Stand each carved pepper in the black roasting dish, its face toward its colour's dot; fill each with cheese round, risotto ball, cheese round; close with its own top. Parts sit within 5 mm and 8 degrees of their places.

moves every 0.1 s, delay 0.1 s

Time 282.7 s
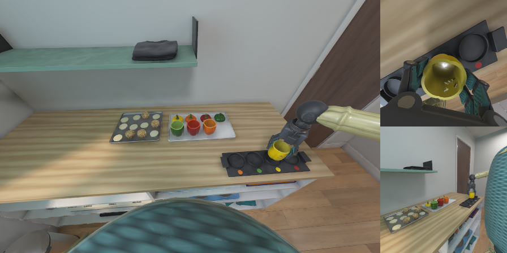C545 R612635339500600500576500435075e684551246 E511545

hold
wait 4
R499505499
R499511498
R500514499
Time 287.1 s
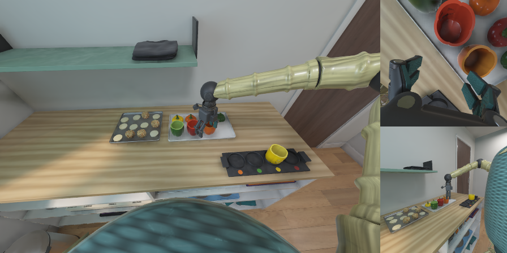C545 R522632370501600499574500567097e628533324 E511545

R446508520500474501500e456514530
R451505519500477501500e459513525
R456502517501479500500e463510520
R462502514501481500500e468509516
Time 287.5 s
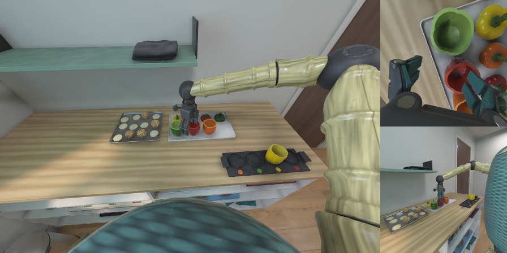C545 R499635377501600499545501590097e608539337 E511545

R468502512501484501500e473509513
R475502511501488501500e480507509
R481500508501491500500e483506507
R487498505500494500500
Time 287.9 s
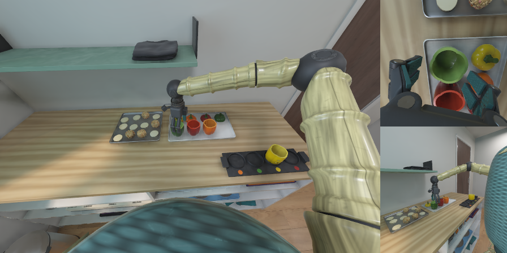C545 R486636382500600500524500597097e595543343 E511545

R492497503500496500500
R497498501
hold
hold
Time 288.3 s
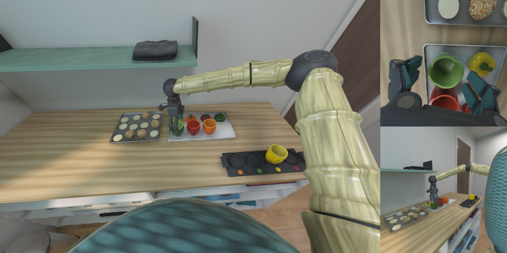C545 R483635383501600500518500598097e591544345 E511545

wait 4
R501500500
hold
R500500500
hold
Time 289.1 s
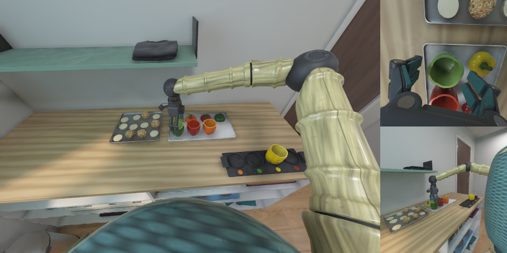C545 R483635383501600500519500598097e591544344 E511545

R499500500500502500500
R500503502501511501500
R500508503501520501500e499499500
R500514503500518500500e497504502
